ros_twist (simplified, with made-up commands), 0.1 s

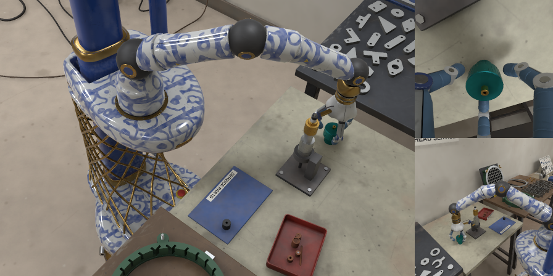R 459 434 51, -1 0 -100, -78 62 1, 64, tips 0 -40 147, 35 20 146, -35 20 146. Base. Camera 983 -476 1213, -49 39 -78, 60 80 2

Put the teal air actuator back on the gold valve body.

twist: {linear: {x: 0.000, y: 0.000, z: 0.000}, angular: {x: 0.00, y: 0.00, z: 0.00}}
gripper: {position: 0.061}
thumb: {thumb_x: 0.000, thumb_y: 0.024, thumb_z: 0.001}
index: {index_x: -0.015, index_y: -0.009, index_z: 0.001}
middle: {middle_x: 0.020, middle_y: -0.011, middle_z: 0.001}
cmd_vel: {linear: {x: 0.000, y: 0.000}, angular: {z: 0.00}}
